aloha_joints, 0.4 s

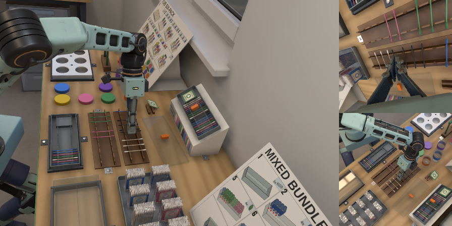R joints -155 -37 -110 102 -52 81 44, 482 108 47, 10 -32 -94, -26 91 -34, 1. Torso joints 136. Camera 480 -592 701, 13 77 -63, 98 -2 18
[-2.699, -0.639, -1.922, 1.775, -0.916, 1.422, 0.760, 0.00, 0.136]

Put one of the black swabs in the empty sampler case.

[-2.519, -0.507, -1.789, 1.948, -0.828, 1.361, 0.762, 0.00, 0.136]
